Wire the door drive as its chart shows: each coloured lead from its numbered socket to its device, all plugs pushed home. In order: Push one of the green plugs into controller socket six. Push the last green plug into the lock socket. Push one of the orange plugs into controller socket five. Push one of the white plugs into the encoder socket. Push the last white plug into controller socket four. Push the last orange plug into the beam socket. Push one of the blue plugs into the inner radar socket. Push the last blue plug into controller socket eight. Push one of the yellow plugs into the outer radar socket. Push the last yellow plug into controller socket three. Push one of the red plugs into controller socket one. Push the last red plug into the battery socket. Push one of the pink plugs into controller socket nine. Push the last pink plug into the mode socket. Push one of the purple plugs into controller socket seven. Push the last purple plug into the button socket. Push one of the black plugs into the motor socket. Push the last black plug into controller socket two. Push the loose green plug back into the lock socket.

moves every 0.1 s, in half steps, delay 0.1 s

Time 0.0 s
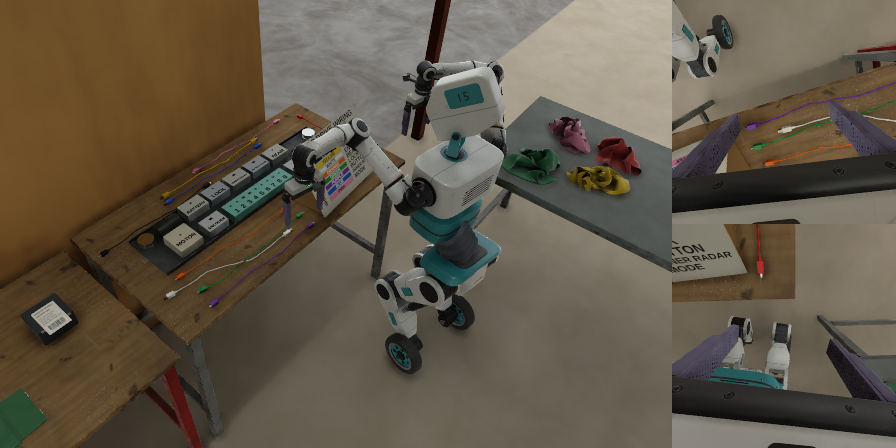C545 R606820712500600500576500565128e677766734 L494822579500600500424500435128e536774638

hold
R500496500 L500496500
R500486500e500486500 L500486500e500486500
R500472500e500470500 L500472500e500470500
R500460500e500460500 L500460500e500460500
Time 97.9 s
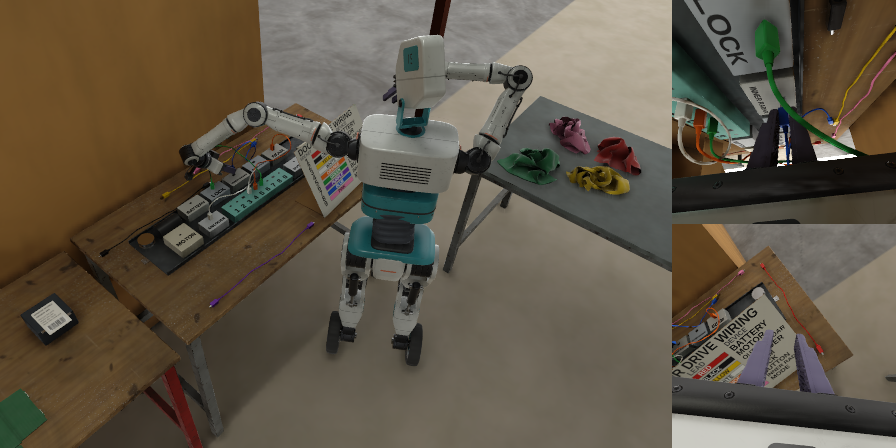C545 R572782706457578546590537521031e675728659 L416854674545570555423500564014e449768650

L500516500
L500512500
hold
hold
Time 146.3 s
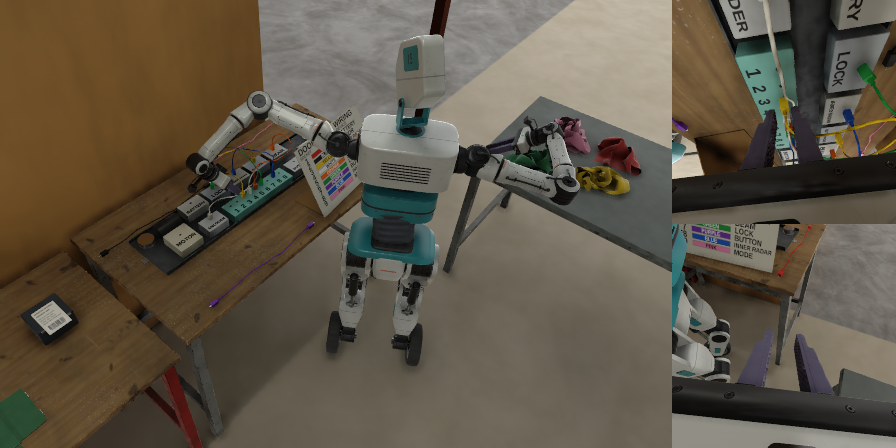C545 R676827680427558535548508587031e712790581 L424842632533586540423500564028e454756656

R520556455461544540500 L500438478467506539500
R525550452455542543500e476502458 L513438475479506537500
R529540448451542544500e479496465 L532436475501506528500
R530532443447540543500e482488471 L548432485524504518500
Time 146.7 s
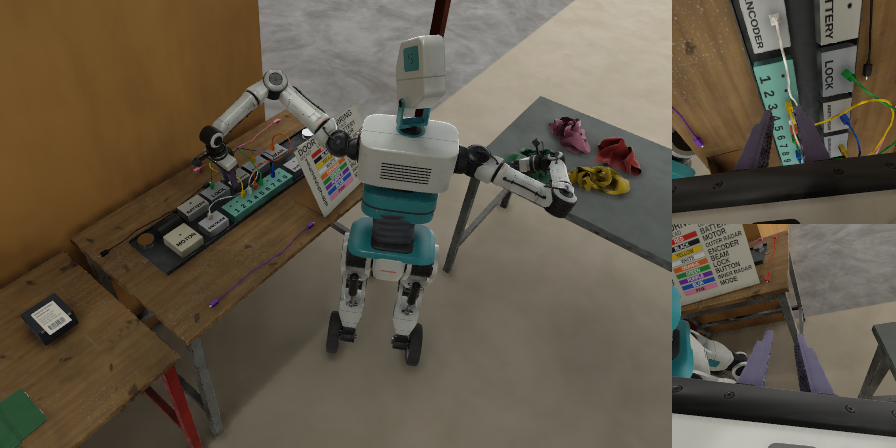C545 R681838670423546544564550559031e706790570 L426827627508597522427491567031e467743669

R533526439442538540500e485478474 L560432496540498507500
R535520436442536538500e485474476 L566436506546492497500e496458440
R536514432439534534500e485466476 L562454515531488480500
R537508430437534533500e488462482 L549474521511490463500
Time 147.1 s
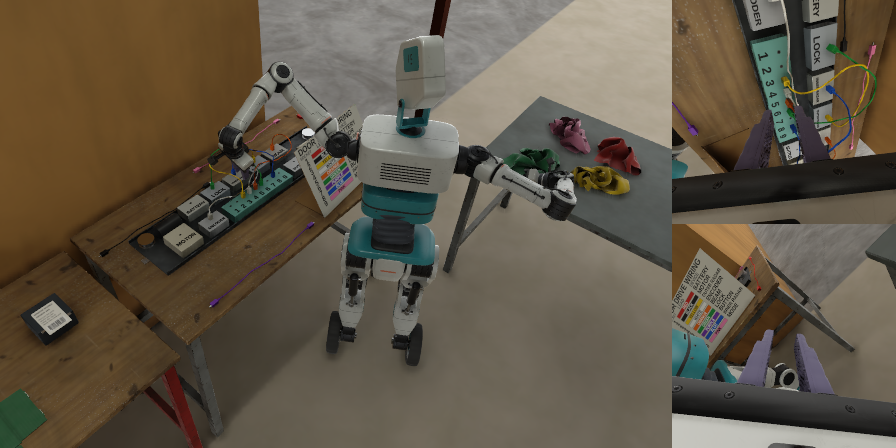C545 R688844656423543548554584511031e703785565 L439813627503588548425470559031e468735660

R539504427437532531500e493448493 L528498519498500456500
R539500427436530527500e504426509 L512518510496510456500
R536498432443524519500e508416523 L505526503497514466500
R531494441450520514500e510424531 L502524502500512478500
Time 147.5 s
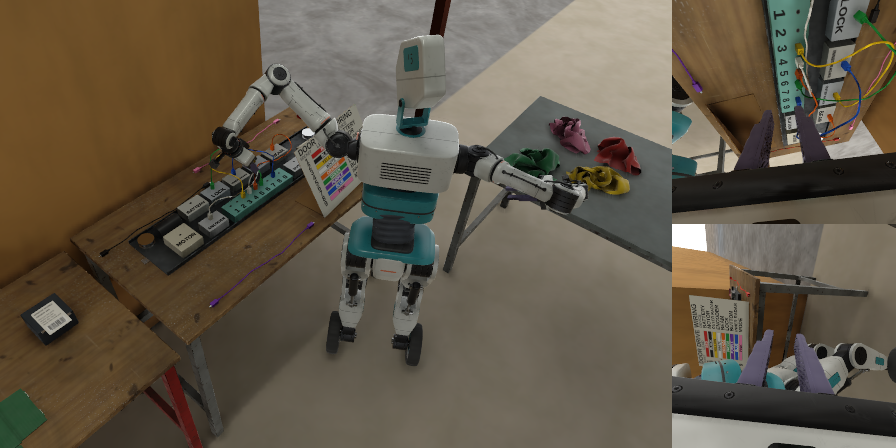C545 R697844640425549544531585458031e702770565 L444814630530583547421495560031e463740659

R532494445452518513500e509432537 L502514502
R534492443451516511500e511438545
R537490438449514508500e513438555
R538490436448512506500e515440566
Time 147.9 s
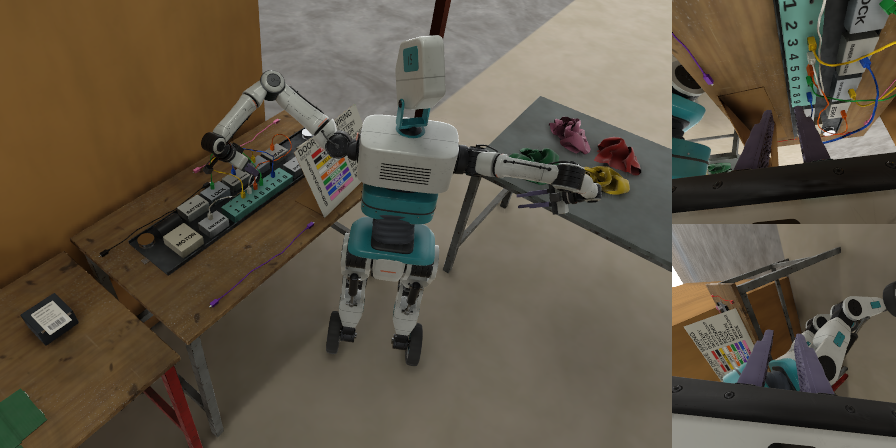C545 R705842627426558534516565426031e704755575 L445816630537581546423500564031e462742658

R539490439450508504500e520448582
R540490441454506503500e519458590
R544488432451500499500e519470596
R557486418446492494500e519486596
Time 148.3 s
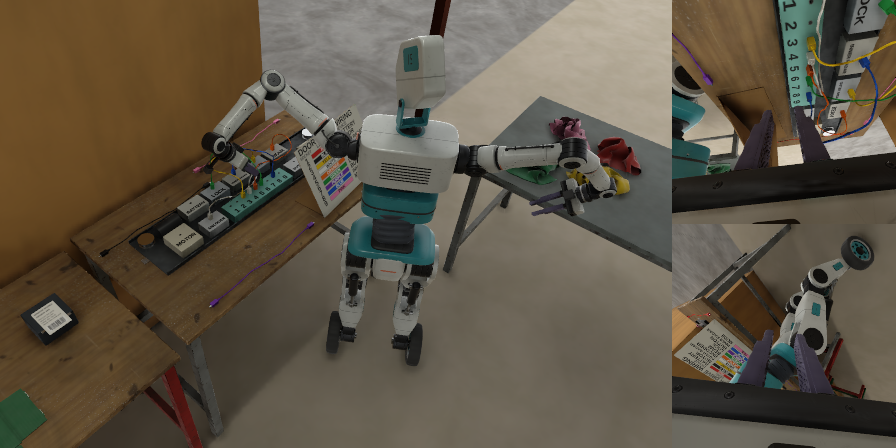C545 R714840613426566516509533406031e708746594 L445816630537581546423500564031e462742658

R564482410449480491500e519502590
R563482414464468491500e517510578
R551484429480462494500e508508562
R535488450493468495500e502502542
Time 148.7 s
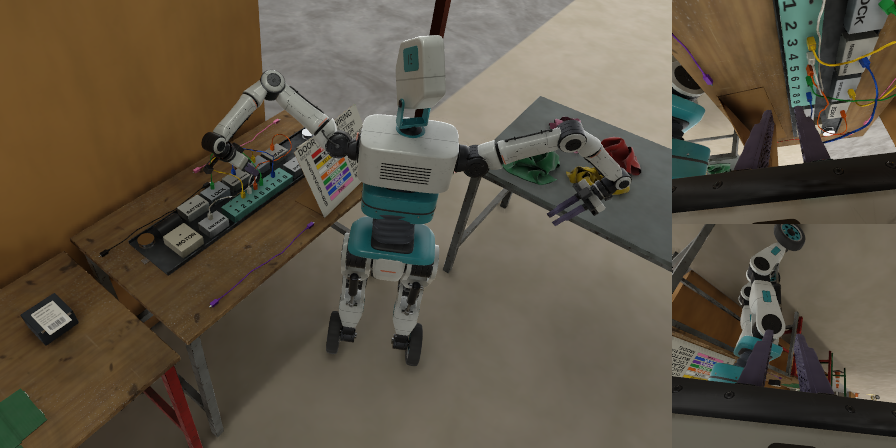C545 R727836595431570481527501404031e712747611 L445816630537581546423500563031e462742658

R521492470500478498500e499498527
R510496486
R504500497500496500500
R500500500
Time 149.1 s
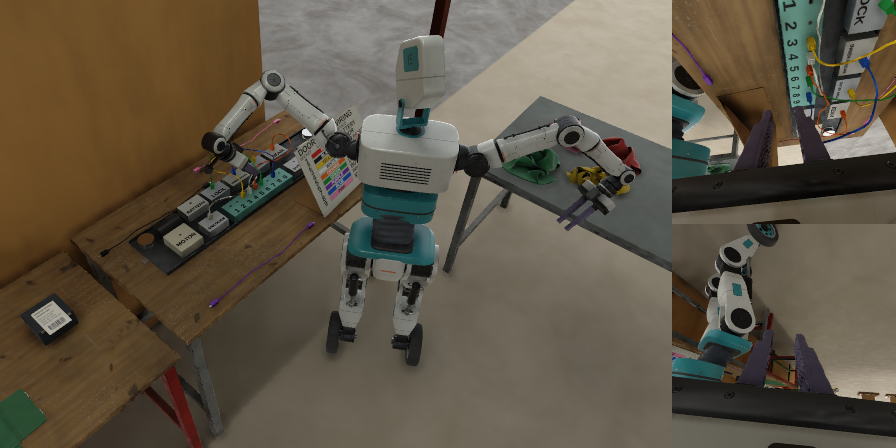C545 R731835590435571472540500408031e712747614 L444816630537581546423500563031e462742658

hold
B498500500
B489500498
B476500495
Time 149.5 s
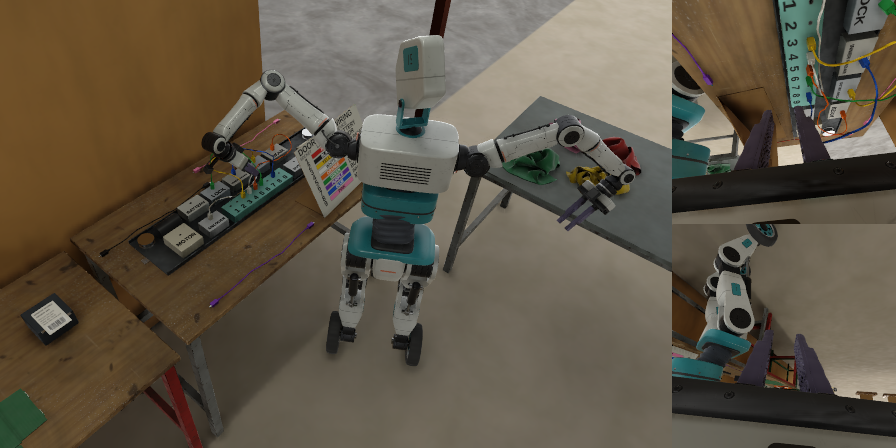C545 R731835589435571471540500409031e711747612 L444816630537581545423500563031e462742657

B464500492
B453500490
B445501489
B440501488
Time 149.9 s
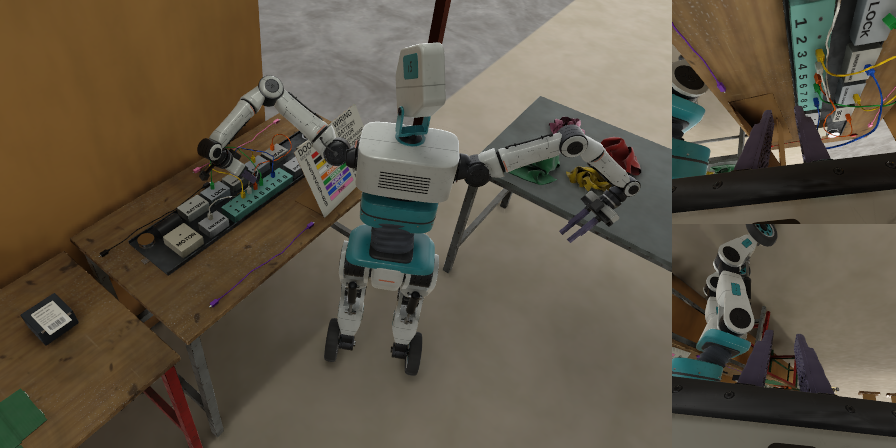C545 R728835568434570473538500408031e708747589 L442816616538581544424500566031e460742641

B439501487
B439501487
B443501488
B450500490
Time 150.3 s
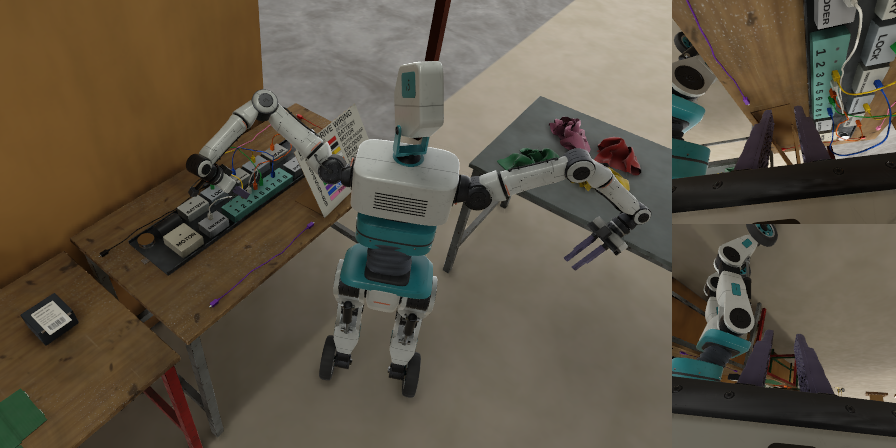C545 R722835536433571476534500406031e703747558 L438816594540581543427500568031e457742619

B459500491
B469500493
B482500496
B494500500
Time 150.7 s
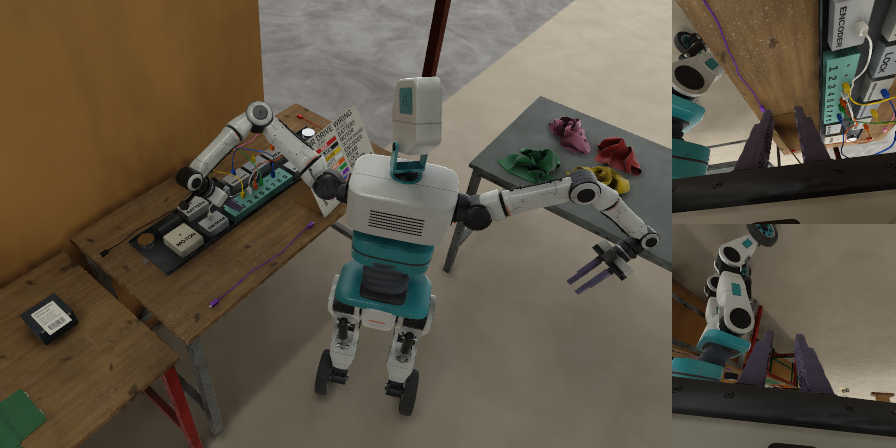C545 R717835515433571478532500405031e700747541 L435816581541581542429499570031e455742608

B501500504
B503500510
B503500517
B503500524
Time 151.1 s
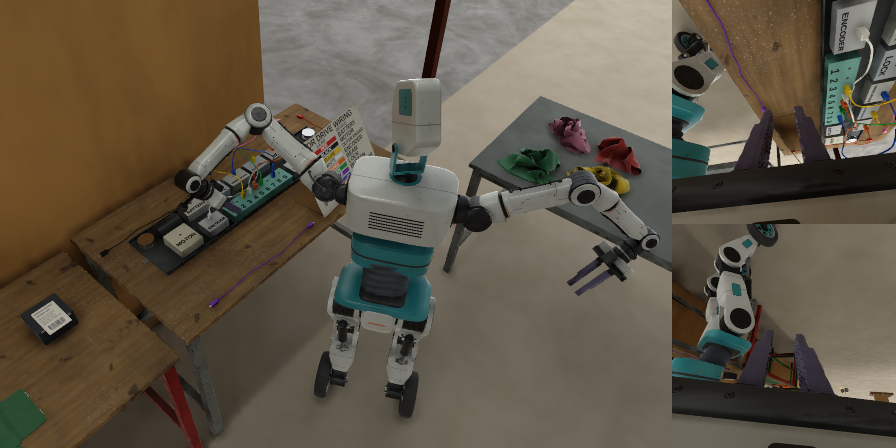C545 R718835519433571476534500406031e700747546 L435816579540581543427500569031e454742605

R500500502 L500500498 B504500530
B505500536
B506501542
B507501547
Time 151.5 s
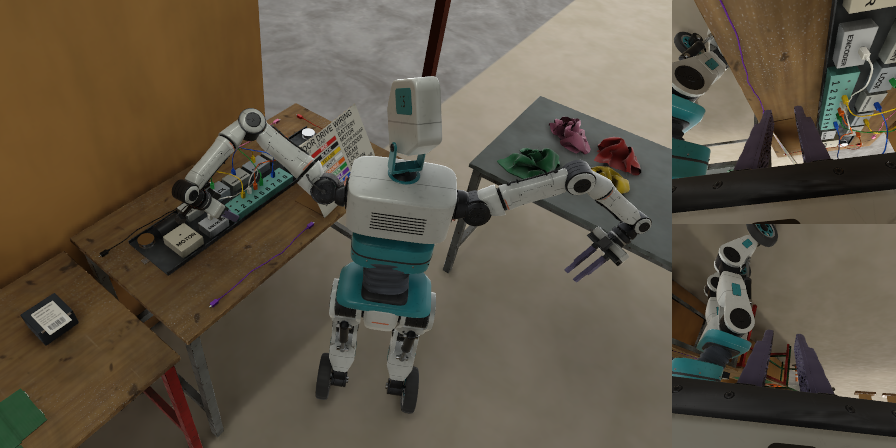C545 R721835536436571469543500410031e700747562 L433816567536581547421500561031e448742594

B508500552
R500500502 B509500557
R500500502 L500500498 B509501562
B510501567
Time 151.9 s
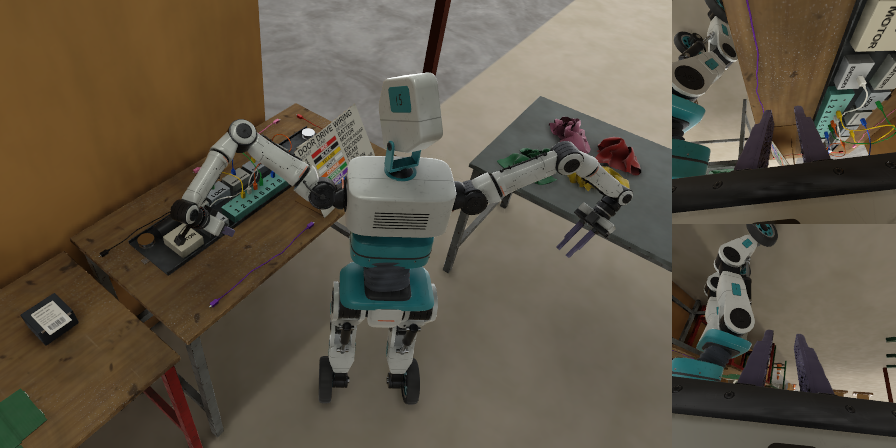C545 R721835565442571459558500418031e696747589 L432816548527581552412499547031e443742576

B511501570
B511500573
B512500576
R500500500 B512501579
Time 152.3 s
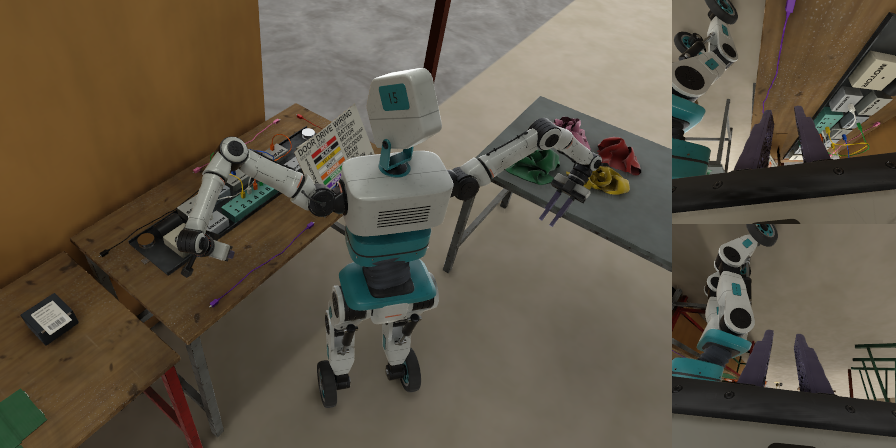C545 R714835603452570447574500433031e685747621 L436816523515581557404500527031e440742552

B512501581
B513501582
B513501583
B513501583
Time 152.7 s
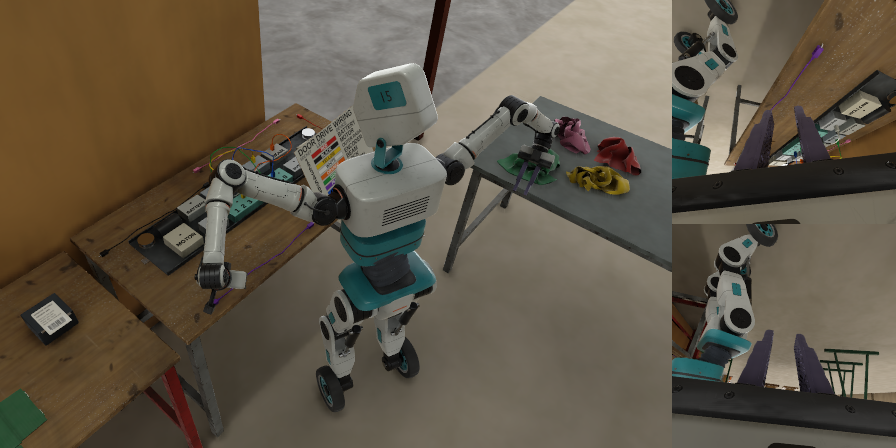C545 R696835643467570437588500453031e663747653 L447816496501581559400499502031e444742525

B513501583
B513501583
B512501582
B512501580
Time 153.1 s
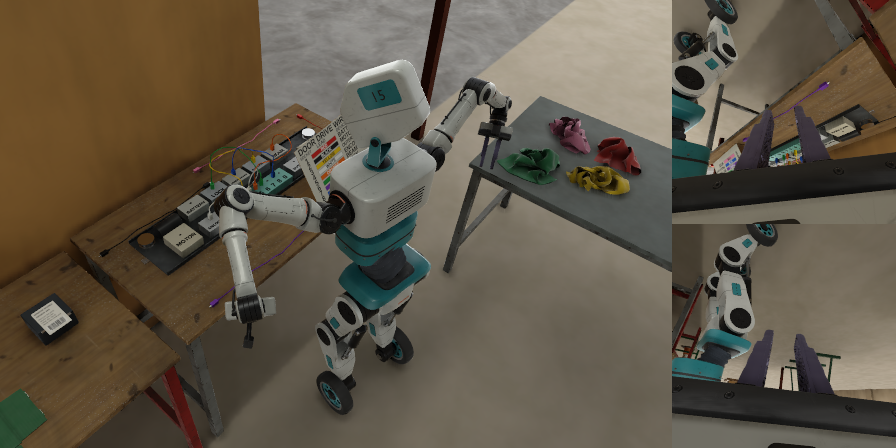C545 R669835678484570431597500477031e634747679 L465816472486581557403499476031e454742500

B512501577
B512501575
B511501572
B510501569
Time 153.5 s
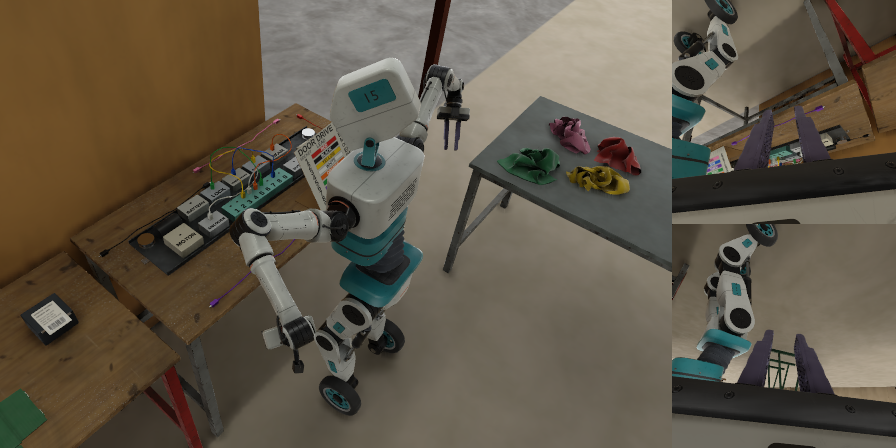C545 R636835703501570429600500501031e602747696 L486816455473581552411499454031e469742480

B510500564
B509500560
B508501555
B508501550
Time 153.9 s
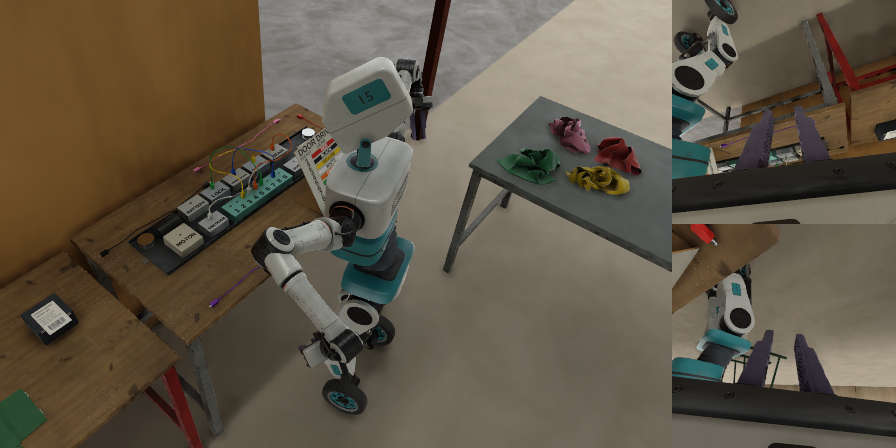C545 R605835717514570430598500520031e575747704 L506816445463581546422499438031e484742466

R502500498 B507500545
B506500540
B505500533
L498500500 B504500527
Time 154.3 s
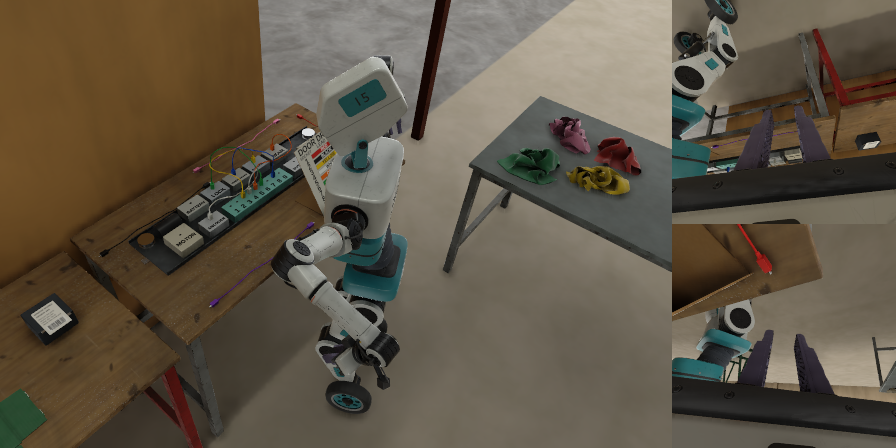C545 R583835723524570433594500533031e556747706 L521816441457581541431499428031e495742459

B503500521
R502500500 B502500514
L500500500 B501500508
R502500500
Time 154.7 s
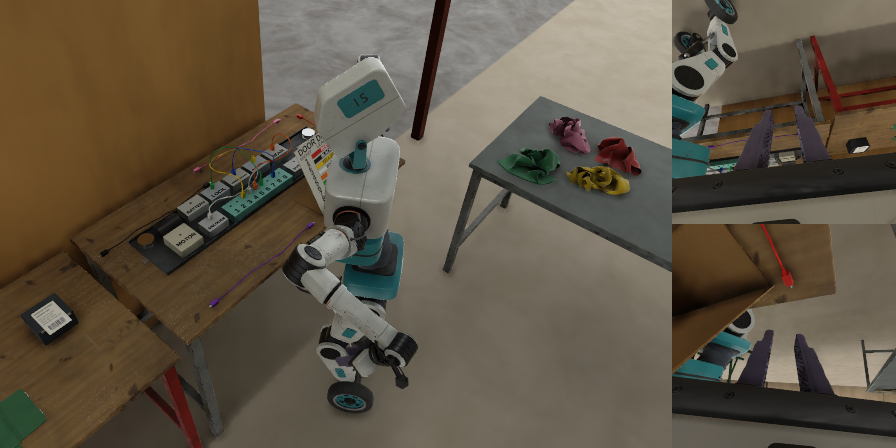C545 R574835725527571435592500538031e549747706 L527816439455581538435500424031e500742457

hold
hold
hold
R502508508503498514500
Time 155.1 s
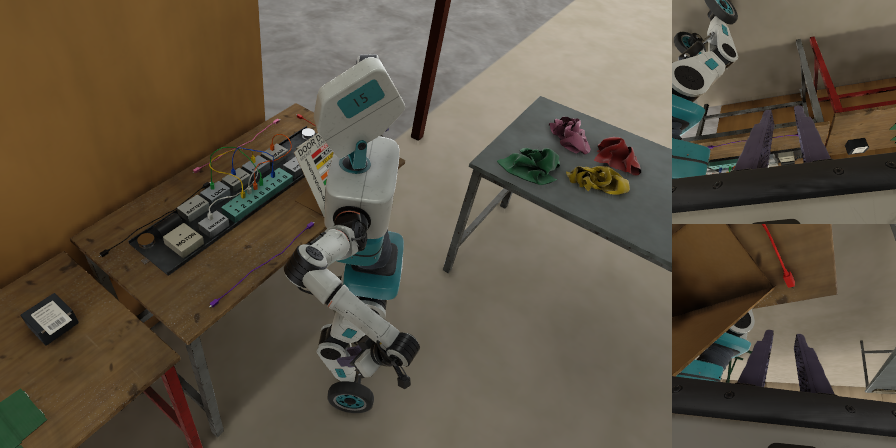C545 R574835725527571435592500538031e549747706 L527816439455581538435500424031e500742457

R503520516507496523500
R505542524516490519500
R501562526520486510500
R493568516508492498500
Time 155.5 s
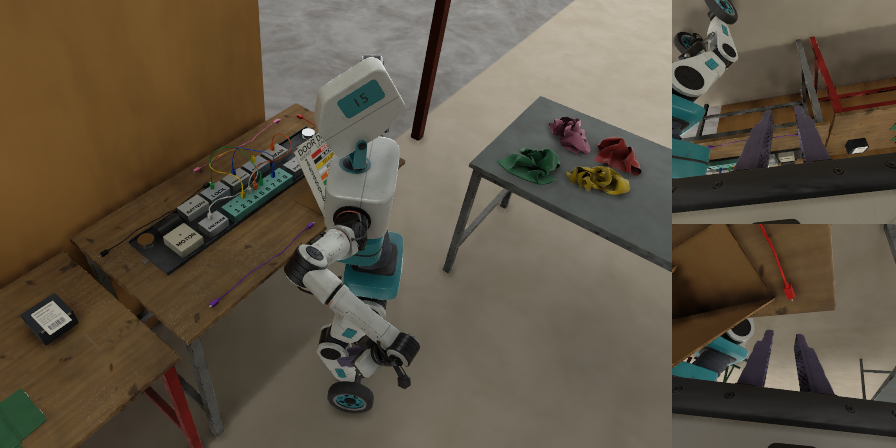C545 R574841729521579442590508544031e552747706 L528816439455581538435500424031e500742457

R488568502489502488500
R491558494484510481500
R495546487488514482500
R502534479494510489500
